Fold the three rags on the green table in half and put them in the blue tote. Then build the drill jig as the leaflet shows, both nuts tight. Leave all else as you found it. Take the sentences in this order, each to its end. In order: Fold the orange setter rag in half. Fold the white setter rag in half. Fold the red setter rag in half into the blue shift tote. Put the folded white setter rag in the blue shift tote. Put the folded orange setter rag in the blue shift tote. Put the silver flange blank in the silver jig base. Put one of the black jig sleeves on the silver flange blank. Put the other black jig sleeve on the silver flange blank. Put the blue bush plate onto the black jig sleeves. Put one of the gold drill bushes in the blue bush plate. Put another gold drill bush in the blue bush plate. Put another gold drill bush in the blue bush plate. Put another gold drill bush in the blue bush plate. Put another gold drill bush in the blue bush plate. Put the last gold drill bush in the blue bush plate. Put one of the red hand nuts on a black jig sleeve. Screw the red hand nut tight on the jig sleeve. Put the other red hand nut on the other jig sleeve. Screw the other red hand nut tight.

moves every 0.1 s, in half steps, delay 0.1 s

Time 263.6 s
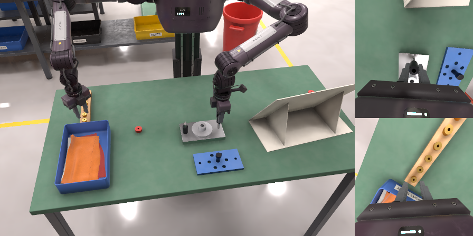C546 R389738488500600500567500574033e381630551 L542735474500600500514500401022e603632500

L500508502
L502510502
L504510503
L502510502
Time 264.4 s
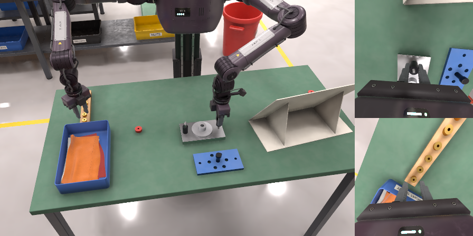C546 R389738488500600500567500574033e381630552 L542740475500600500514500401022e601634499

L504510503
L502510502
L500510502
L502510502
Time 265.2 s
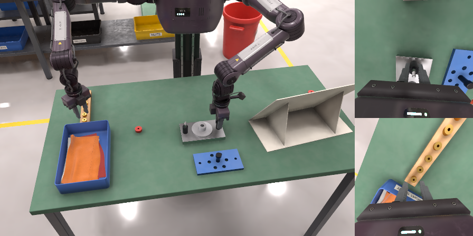C546 R389738488500600500567500574033e381630552 L542744475500600500514500401022e601637499

L502498502
hold
hold
hold
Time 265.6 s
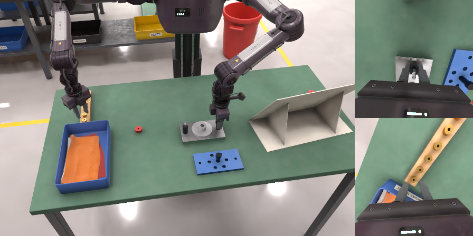C546 R389738488500600500567500574033e381630552 L542745475500600500514500401022e600637499

hold
hold
L502498502500500500518
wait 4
L504500503
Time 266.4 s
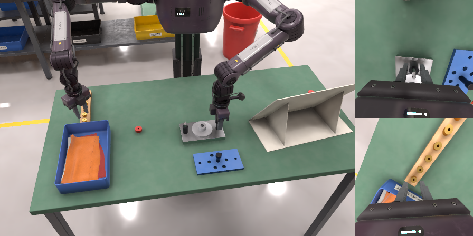C546 R389738488500600500567500574033e381630552 L542745475500600500514500401038e600637499

hold
L502490502
L502476502
L502460500
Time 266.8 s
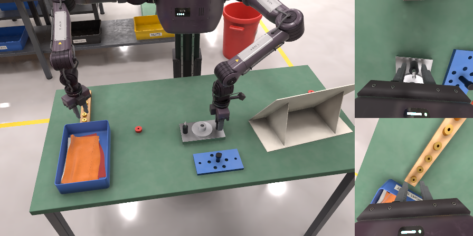C546 R389738488500600500567500574033e381630552 L542744475500600500514500401040e601636499

L502448498
L502438492
L500432482
L496448458
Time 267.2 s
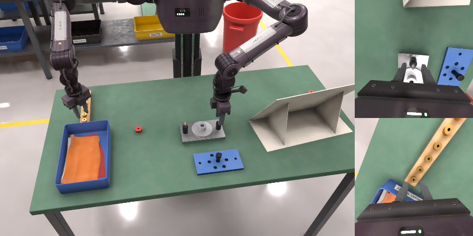C546 R389738488500600500567500574033e381630552 L542733474500600500514500401040e603631500

L491472433e465484483
L490490420e451492478
L490498418e448498477
L492502419e441502478
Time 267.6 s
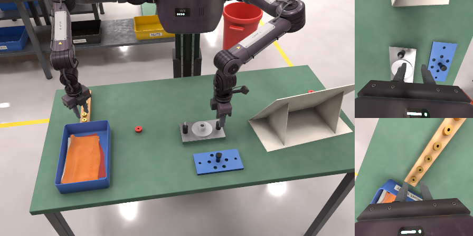C546 R389738488500600500567500574033e381631552 L540726460500600500514500401040e597627497

L492506419
L494512421
L495520425
L496530440
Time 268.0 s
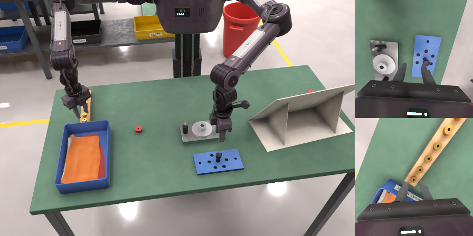C546 R389738488500600500567500574033e381630552 L538728442500600501514501401040e583629493

L498538461
L500536482
L503530495
L504518501
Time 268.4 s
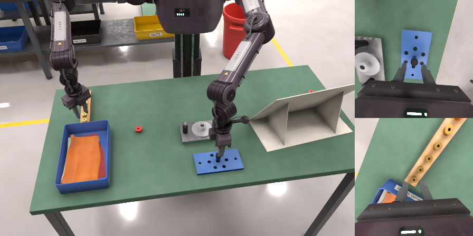C546 R389738488500600500567500574033e381630552 L537736431500600501514501401040e570636492

hold
hold
hold
hold
hold
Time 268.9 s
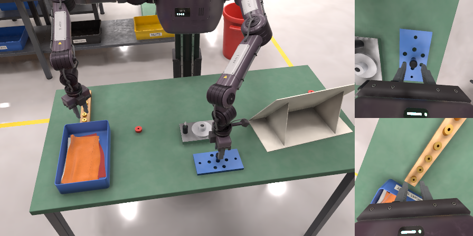C546 R389738488500600500567500574033e381630552 L537738431500600500514500401040e569638492

hold
L503498507
hold
L503498505
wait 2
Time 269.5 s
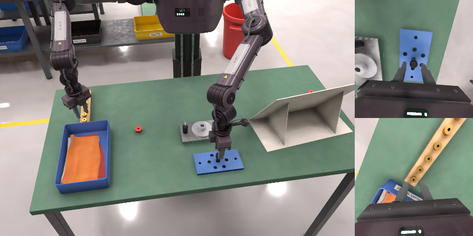C546 R389738488500600500567500574033e381630552 L537738431500600500514500401040e570638492

L503502505
L503508505500502502500
L503514505
L503518505
L501524504
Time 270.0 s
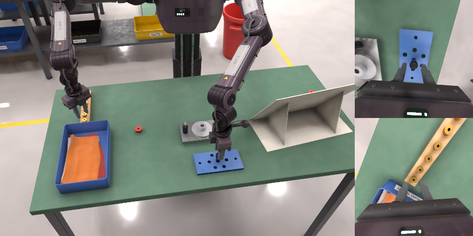C546 R389738488500600500567500574033e381630552 L538740431500600500513500401040e570639492

L502530502
L501528504
L503522505
L503518505
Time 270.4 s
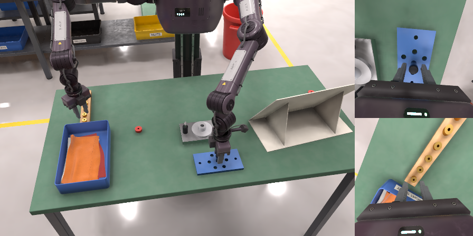C546 R389738488500600500567500574033e381630552 L537746431500600500513500401040e566643493

L503512505
L503506505
hold
hold
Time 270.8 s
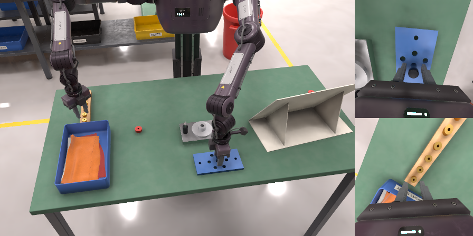C546 R389738488500600500567500574033e381630552 L538750431500600500513500401040e564646494

hold
L503496505500500500460
hold
hold
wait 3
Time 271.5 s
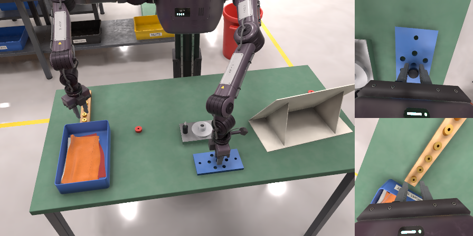C546 R389738488500600500567500574033e381630552 L538749431500600500513500401024e564646494

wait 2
L501490504
L501478504
L503462505
L505452507
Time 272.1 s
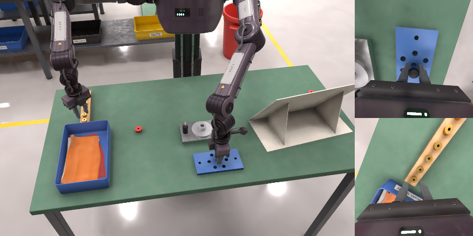C546 R389738488500600500567499574033e381631552 L537748431500600500513500401023e565645493

L502438509
L500430512
L497430516e520456494
L495436524e521456498
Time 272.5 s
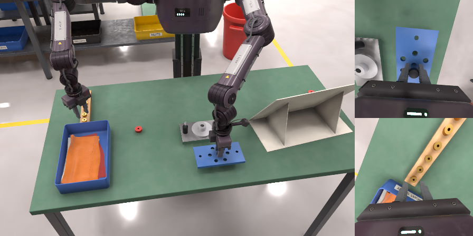C546 R389738488500600500567500574033e381630552 L537736432500600500513500401023e572637492

L491444533
L489454545
L485468554500500500500
L484478560
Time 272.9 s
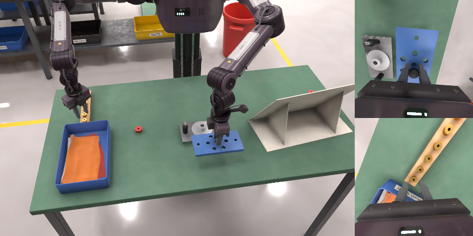C546 R389738488500600500567499574033e381630552 L535725439500600500513500401023e580628492

L481486561
L483492564
L481496563
L481498561e508500502
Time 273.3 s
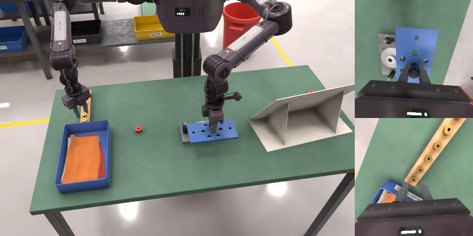C546 R389738488500600500567500574033e381630552 L531723451500600499513499401023e586627494

L481500561e504500501
L483502562e502502500
L485502554
L489504545
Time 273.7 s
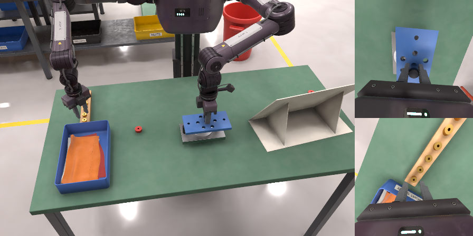C546 R389738488500600500567500574033e381630552 L526724464500600500513500401023e589627494

L493504533
L495502524
hold
L501496506
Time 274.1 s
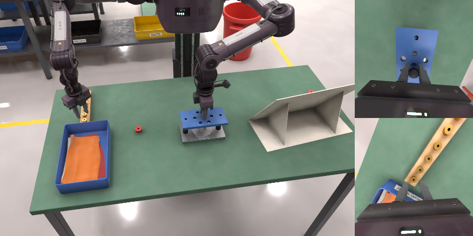C546 R389738488500600500567500574033e381630551 L524726472500600500513500401023e589629494

hold
hold
hold
L502498502
L502502500
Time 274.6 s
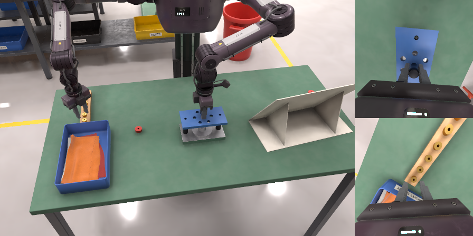C546 R389738488500600500567500574033e381630552 L524726472500600500513500401023e589629494

L502504500
L502502500
L502502502
L502504502
